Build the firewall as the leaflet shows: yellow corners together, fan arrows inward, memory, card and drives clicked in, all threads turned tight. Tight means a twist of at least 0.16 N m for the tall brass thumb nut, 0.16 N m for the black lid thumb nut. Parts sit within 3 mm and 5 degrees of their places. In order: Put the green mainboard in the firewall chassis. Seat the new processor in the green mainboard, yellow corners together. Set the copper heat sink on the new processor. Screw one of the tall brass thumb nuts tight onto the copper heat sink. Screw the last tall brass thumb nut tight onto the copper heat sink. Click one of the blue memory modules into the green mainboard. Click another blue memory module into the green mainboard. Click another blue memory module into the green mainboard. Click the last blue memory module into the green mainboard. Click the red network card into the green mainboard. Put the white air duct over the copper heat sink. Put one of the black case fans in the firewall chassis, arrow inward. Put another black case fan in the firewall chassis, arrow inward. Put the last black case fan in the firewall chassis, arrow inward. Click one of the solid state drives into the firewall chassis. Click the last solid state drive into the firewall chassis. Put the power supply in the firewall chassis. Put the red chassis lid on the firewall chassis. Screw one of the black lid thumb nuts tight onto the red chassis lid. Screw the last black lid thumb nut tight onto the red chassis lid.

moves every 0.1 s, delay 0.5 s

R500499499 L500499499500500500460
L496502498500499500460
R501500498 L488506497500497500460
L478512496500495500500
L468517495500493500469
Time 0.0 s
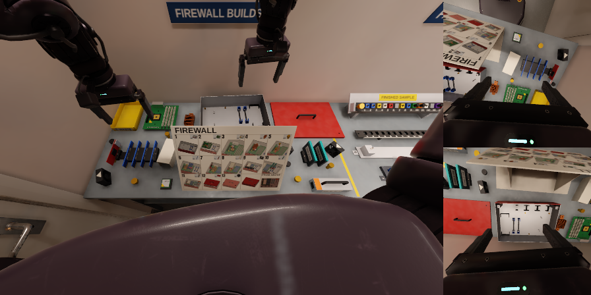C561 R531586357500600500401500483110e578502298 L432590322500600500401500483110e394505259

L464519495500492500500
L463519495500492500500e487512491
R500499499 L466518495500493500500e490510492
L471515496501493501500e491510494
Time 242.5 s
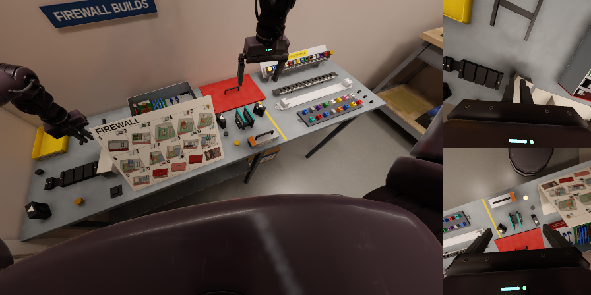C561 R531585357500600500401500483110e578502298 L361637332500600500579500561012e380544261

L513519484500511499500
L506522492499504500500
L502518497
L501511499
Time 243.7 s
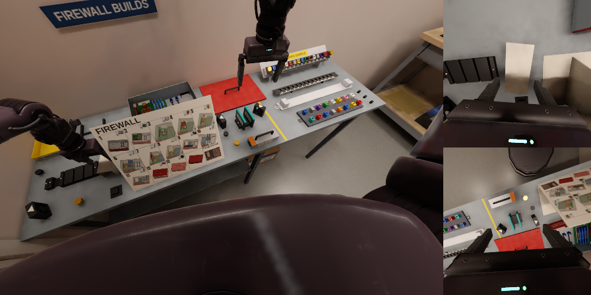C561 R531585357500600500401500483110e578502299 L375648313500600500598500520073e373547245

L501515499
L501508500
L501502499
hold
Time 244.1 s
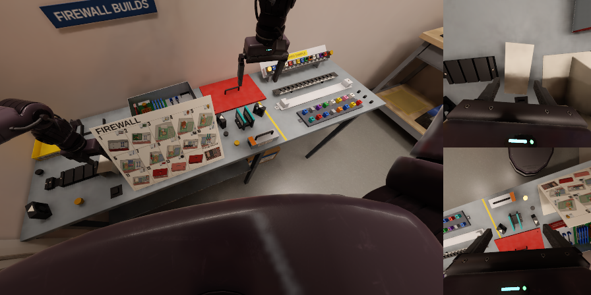C561 R531585357500600500401500483110e578502299 L375650313500600500598500520073e373548246

L501499499500500500484
hold
hold
hold
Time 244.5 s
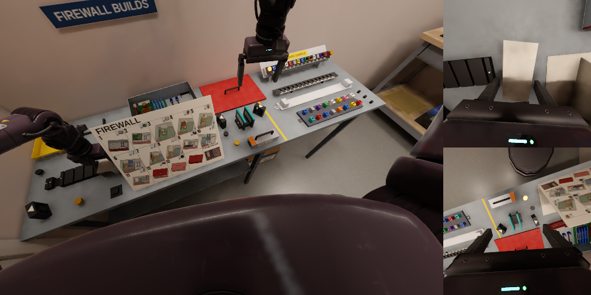C561 R531585357500600500401500483110e578502299 L375656312500600500598500520073e374550247

L502497499
L502489499
L501479499e499492498
L501467499e498487495
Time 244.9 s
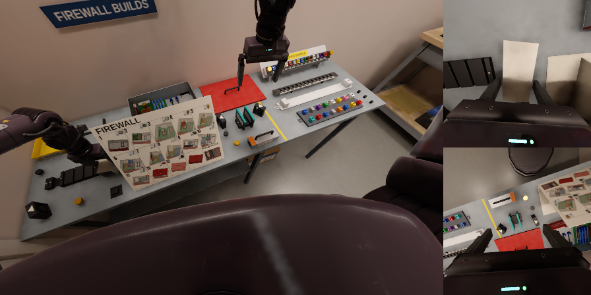C561 R531585357500600500401500483110e578502299 L375656313500600500598500520059e373550248

L501458499
L501455499
L500457500
L494463506500496500500
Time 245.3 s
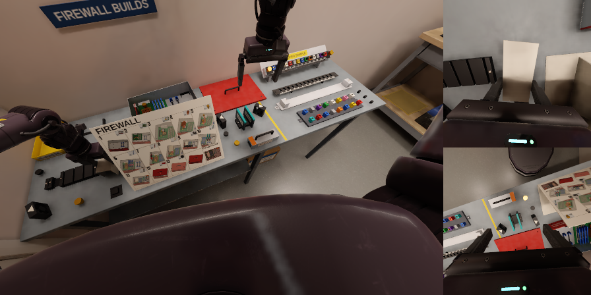C561 R531585357500600500401500483110e578502298 L375652312500600500598500520059e373548246

L487472512500492500500e505487514
L480485519500488500500e508488524
L475494523500486500500e511491531
L480499518500489500500e510497527
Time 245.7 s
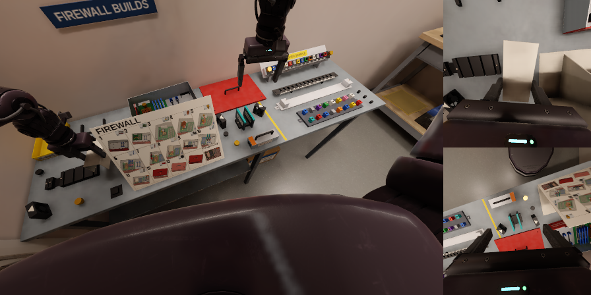C561 R531585357500600500401500483110e578502299 L375633313500600500598500520059e372543242

L488498511500494501500
L495498503500497501500
hold
hold
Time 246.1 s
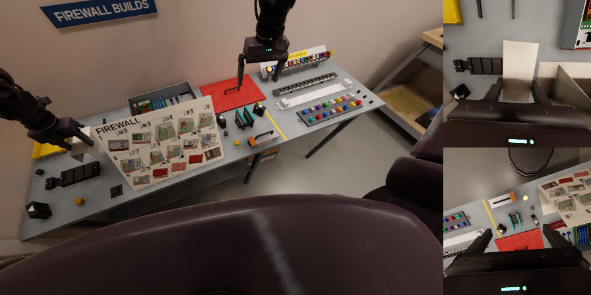C561 R531585357500600500401500483110e578502299 L366626321501600500593499536059e375539249

hold
hold
hold
hold
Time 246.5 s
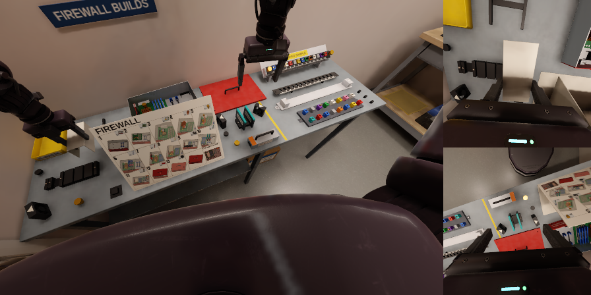C561 R531585357500600500401500483110e578502298 L362625323500600500591500542059e376538253

L501500498
hold
hold
hold
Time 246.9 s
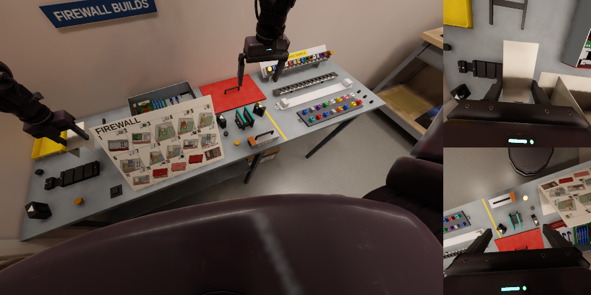C561 R531585357500600500401500483110e578502298 L362626324500600500591500542059e376538253

B502500497
B510500487
B521499474
B530499462
B535498455
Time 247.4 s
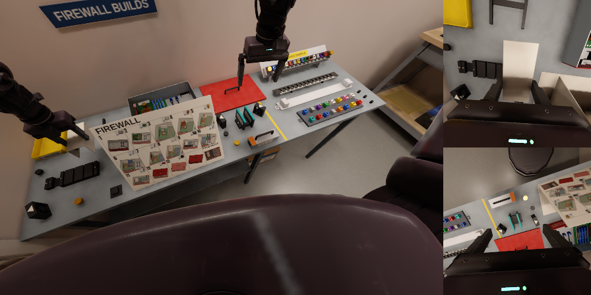C561 R531585357500600500401500483110e578502299 L362626323500600500591500542059e376538253

B537498453
B535498457
B529498464
B519499475
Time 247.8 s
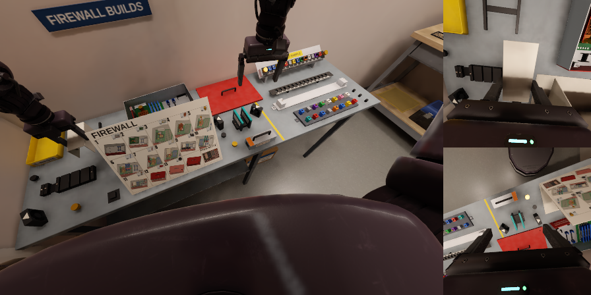C561 R531584358500600501401500483110e579503302 L362626325500600500591500542059e377539260

B509499488
hold
L500498497
hold
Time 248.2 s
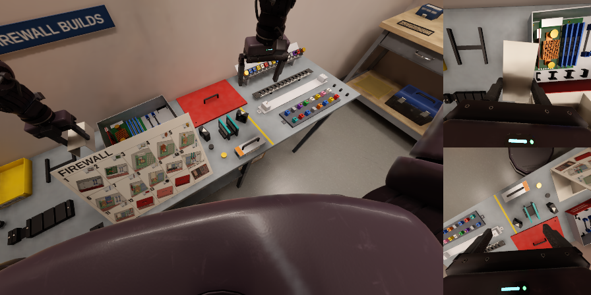C562 R531585357500600499401500483110e580502297 L362626323500600499591501542059e377538254

hold
hold
hold
hold
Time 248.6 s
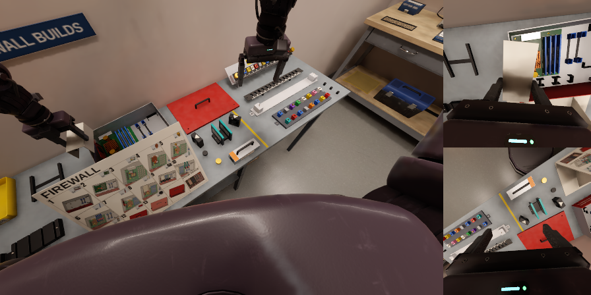C561 R531585356500600500401500483110e579502298 L362626323500600500591500542059e376538251

hold
hold
L511498505500495500500
L521499512500490500500
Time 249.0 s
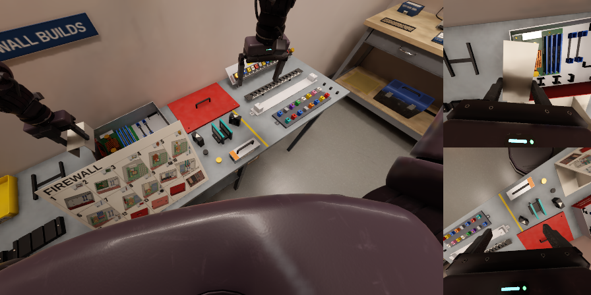C561 R531585357500600500401500483110e578502298 L362626324500600500591500542059e376538253

L529504517500486500500
L531509518501485500500
L522517512501490500500
L509522504500495500500
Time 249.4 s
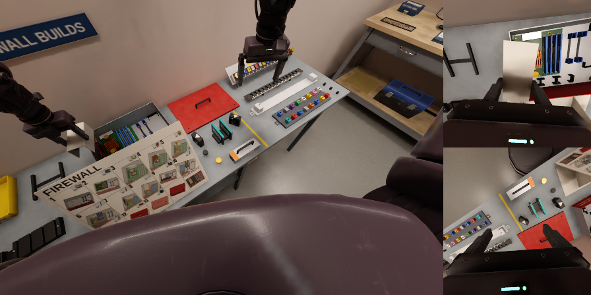C561 R531585357500600500401500483110e578502299 L362626324500600500590500543059e377538254

L502519499
L501512498
L501505499
hold
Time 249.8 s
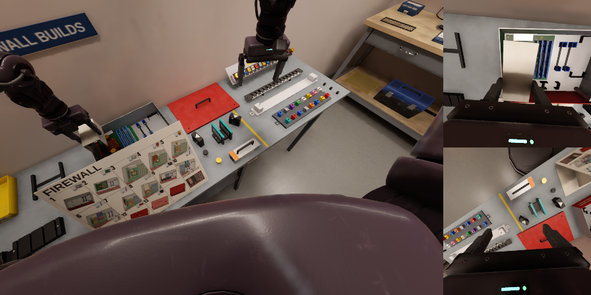C561 R531585357500600500401500483110e578502298 L374629331500600500580500560059e379540260

L502498499
hold
hold
hold
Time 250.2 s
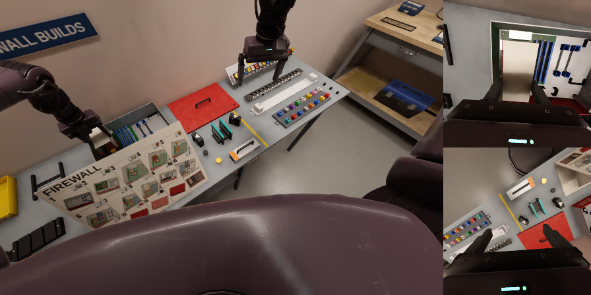C561 R531585357500600500401500483110e578502298 L375636332500600500578500562059e380543261

hold
L501498499
hold
hold
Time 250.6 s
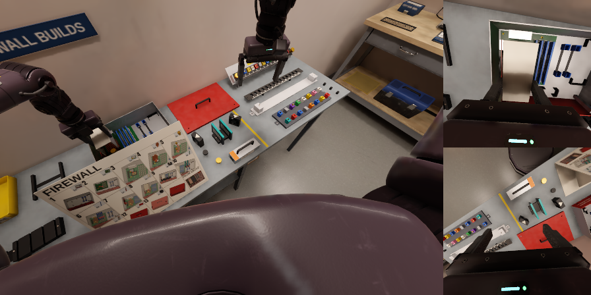C561 R531585357500600500401500483110e578502298 L375637332500600500578500562059e380543261

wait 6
L502501500
L502504500
L501506500
L501508499
L501513499
L501517499
L501519498
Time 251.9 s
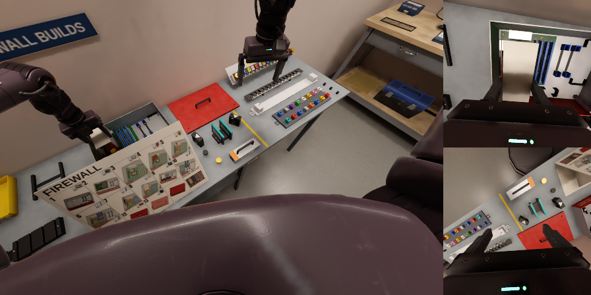C561 R531585357500600500401500483110e578502298 L375637332500600500579500562059e380544262

L501518499
L501516499
L501512499
L502506498
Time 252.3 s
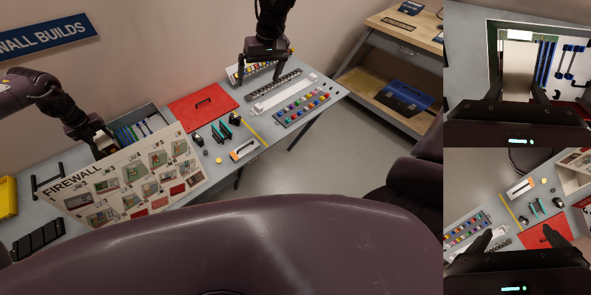C561 R531585357500600500401500483110e578502298 L375642332500600500579500562059e381546263

hold
hold
hold
L501499499500500500504
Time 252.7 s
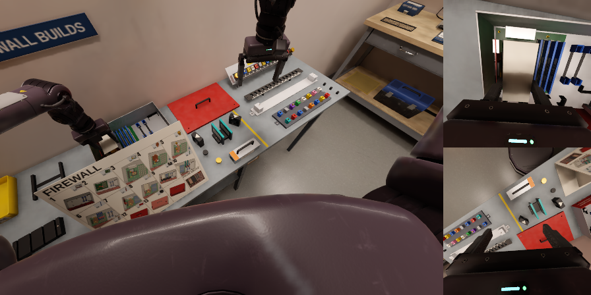C561 R531585357500600500401500483110e578502298 L375651332500600500578500562059e382550265

hold
hold
hold
hold
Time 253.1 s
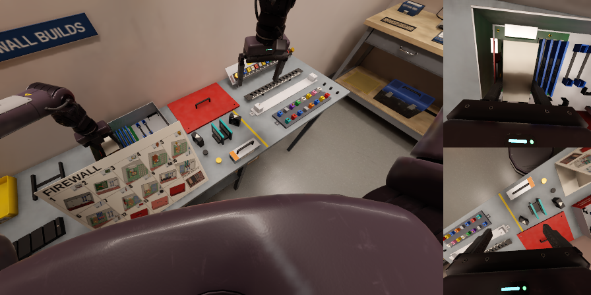C561 R531585357500600500401500483110e578502298 L375652332500600500578500562059e382550265

hold
L501497499
L501490499
L501481499
L500471498e498485498
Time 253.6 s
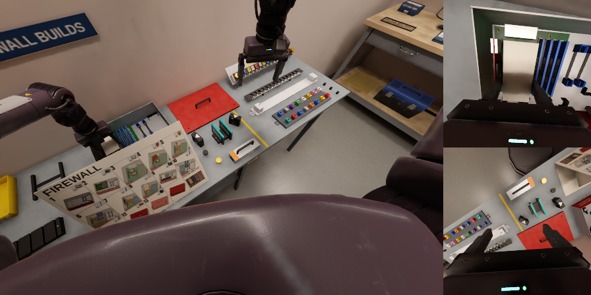C561 R531585357500600500401500483110e578502298 L375652332500600500579500562063e382550265

L496466496500501501478
L485472493500502501500
L474483488500502500500
L467492486500503500500
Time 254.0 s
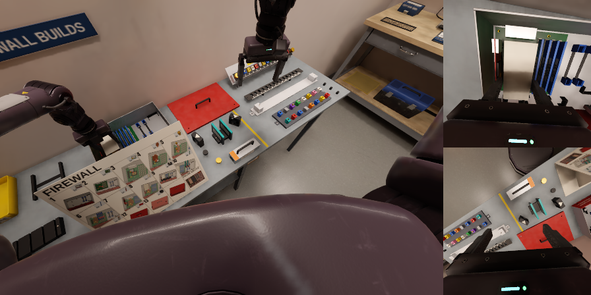C561 R531585357500600500401500483110e578502298 L375648332500600500579500562063e381548264

L467497486500503500500
L476499490500502500500
L486499493
L495498496
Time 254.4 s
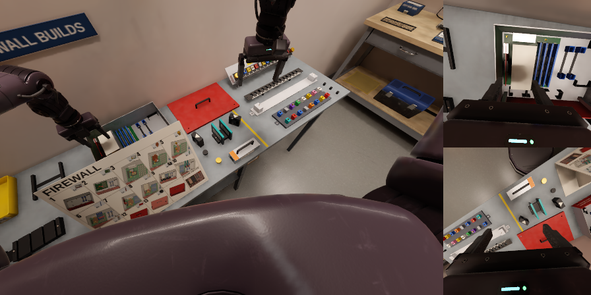C561 R531585357500600500401500483110e578502298 L368637330500600500580500560053e379543260

hold
hold
hold
B499500501
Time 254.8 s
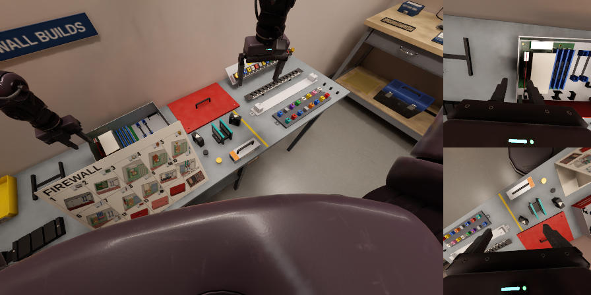C561 R531585357500600500401500483110e579502298 L357636326500600500582500558041e378543258

B494501508
B485504522
B473506538
B463508551
B456509561
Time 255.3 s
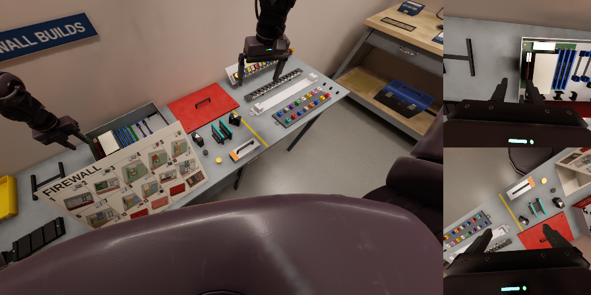C561 R531585357500600500401500483110e578502298 L356636325500600500582500558041e378543257

B452509567
B451509569
B453509567
L504499502 B458508561
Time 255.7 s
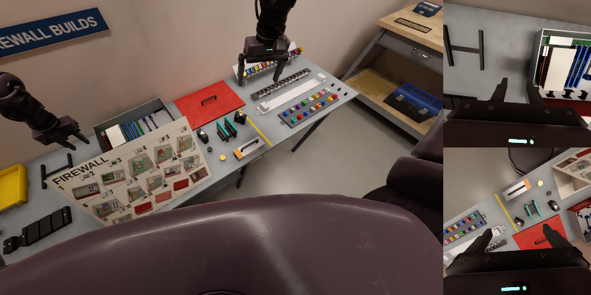C562 R531585356500600499401500483110e576502294 L356636324499600499582501558041e375542248

B464507551
B473505539
B483504524
hold
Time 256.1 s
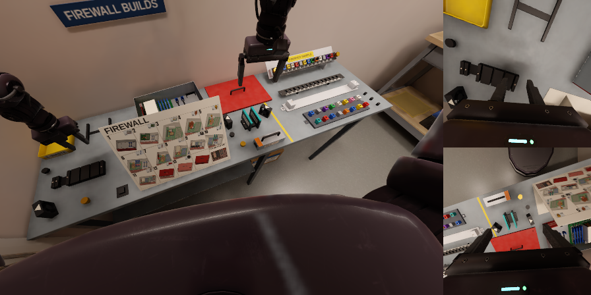C561 R531584357500600500401500483110e577502298 L357636325500600500582500558041e377543252

hold
hold
hold
hold
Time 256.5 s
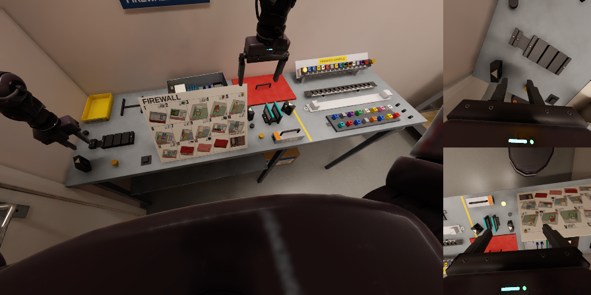C561 R531585358500600500401500483110e578503300 L357636326500600501582500558041e378543258

hold
hold
hold
hold
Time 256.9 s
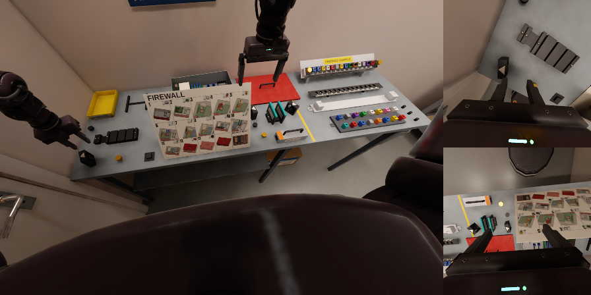C561 R531586357500600499401500483110e578502298 L357636325500600500582500558041e378543257

hold
L493499495500501500500
L485500490500502500500
L480505488500502500500
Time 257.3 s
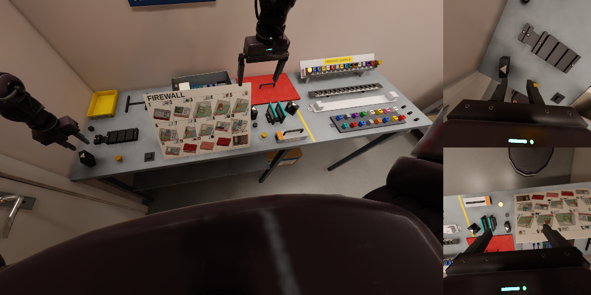C561 R531584357500600500401500483110e579502299 L356636325500600500582500558041e378543258

L481512489500502500500
L488518493
L497520497500501500500
L501516499
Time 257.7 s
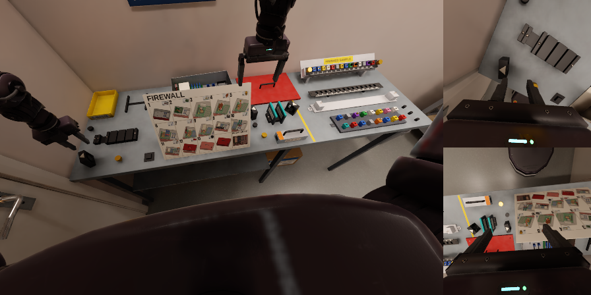C561 R531585357500600500401500483110e578502298 L354636324500600500582500557041e377543256

L501509498
L502503498
hold
hold
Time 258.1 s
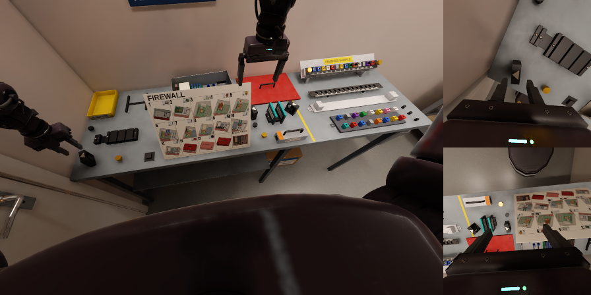C561 R531585357500600500401500483110e579502299 L347643321500600500584500555041e378547259

L501499499
L501500499
L501506498
L501513497
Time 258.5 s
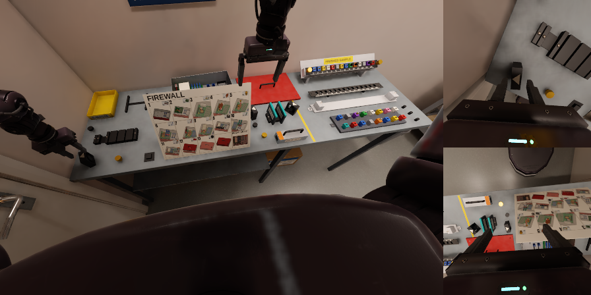C561 R531585357500600500401500483110e578502298 L347647321500600500584500555041e378548259

L501517497
L501515499500500501479
L502509499
hold
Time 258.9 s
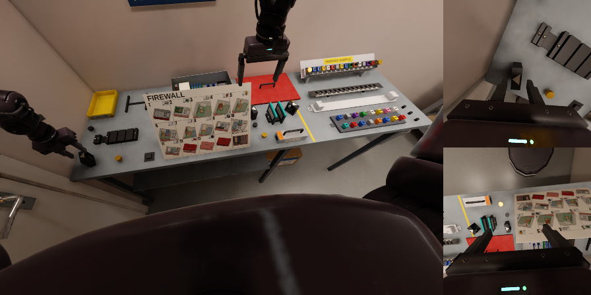C561 R531585357500600500401500483110e578502298 L347648321500600500584500554041e378549259

hold
hold
hold
hold
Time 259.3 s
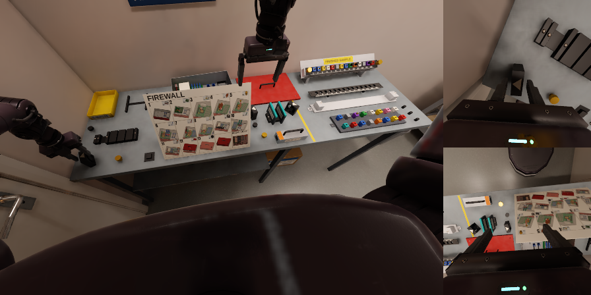C561 R531585357500600500401500483110e578502298 L347655321500600499584501554041e380552261

hold
L502497498
L502490498
L501481499
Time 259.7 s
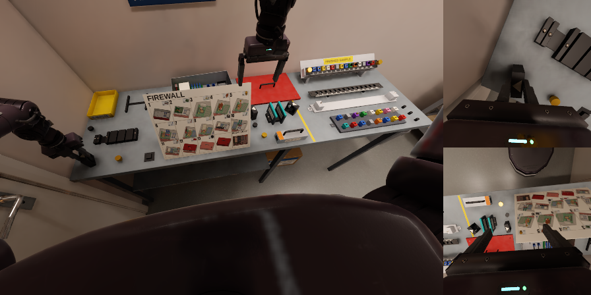C561 R531585357500600500401500483110e578502298 L347655321500600500584501554024e379552261

L501471499
L502464498
L502461498
L502461499
L503463499500502500500
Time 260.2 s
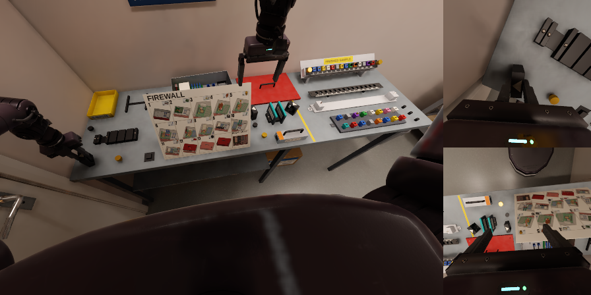C561 R531585357500600500401500483110e578502298 L347651321499600500584501554024e379550259

L506468498500506499500
L510477497500514500500e500488497
L513486496500521500500e500490497
L515493495500524500500
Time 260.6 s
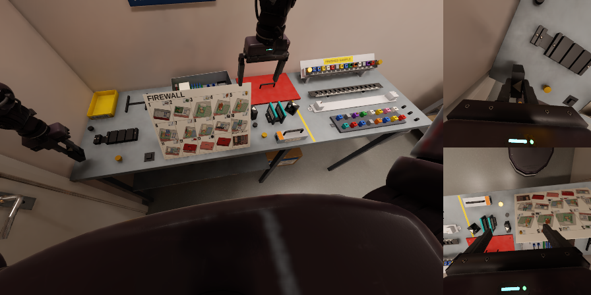C561 R531585357500600500401500483110e578502298 L347635321499600500584501555024e377543256

L515497496500524500500
L511499497500518500500
L507499498500511500500
L505499498
